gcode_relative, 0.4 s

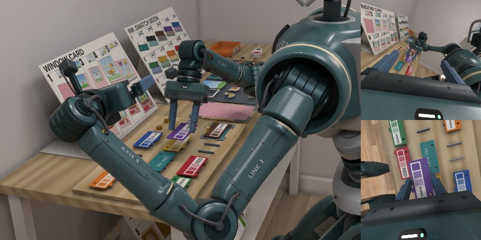R 404 -5 95, 0 45 -89, 100 1 1, 48. L 390 317 311, 8 -99 -7, -94 -10 33, 110. Base. Camera -123 1216 652, 37 -85 -37, -92 -38 -5

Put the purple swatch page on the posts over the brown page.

T1 G91 G1 X-19.2 Y-94.4 Z0.3 A0.0 B0.0 C0.0 S42.1
